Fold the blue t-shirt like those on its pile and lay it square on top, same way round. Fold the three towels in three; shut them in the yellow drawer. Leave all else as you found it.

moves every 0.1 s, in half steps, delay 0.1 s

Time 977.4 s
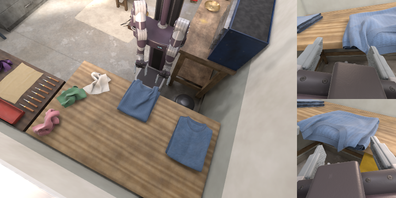C568 R501761411501503400408462498094e502692460 L547761389467503406413538531093e559694427

R502502504504498532500 L496502506492502467500
R502502502502498534500 L496502506492502467500
R502502502502498534500 L498500506490502467500
R502502502502498534500 L498502506490502467500
R502502502502498534500 L496502506492502467500
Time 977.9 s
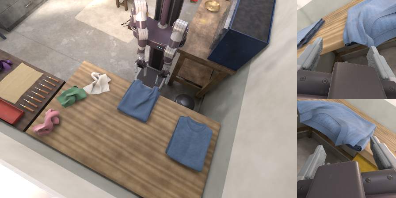C568 R501762412501506400425434495094e503691460 L547762390467506406431566529093e555695424

R500502502502498534500 L496502504492502467500
R500502502502498534500 L496502504490502467500
R502502502502498532500 L496502504490502467500
R502502500500498532500e507502488 L496502504490502469500
R500502498500498534500 L494502502488502469500
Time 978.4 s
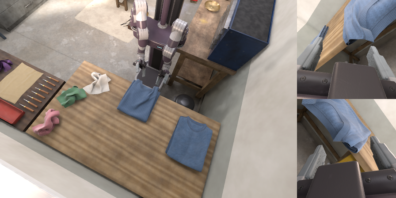C568 R501763412501509400451413492094e504691459 L545763390468508406456587523093e552695424

R500502496500498534500 L492502500488502469500
R498502496498498532500 L492502500488504469500
R498502496498500534500 L492502498488504467500
R498502494498500534500 L490502497488504467500
R500502492498498532500 L490502497488504471500
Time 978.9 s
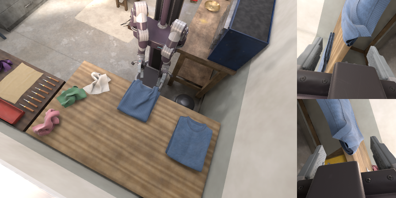C568 R501764410499508400482402493094e504693458 L543764389467508406485598513093e550696425

R500502492501498526500 L492500498489502475500
R498500496501500518500 L494500498493502484500
R498500500499500510500 L496500500496502492500
L500498502
R502498502
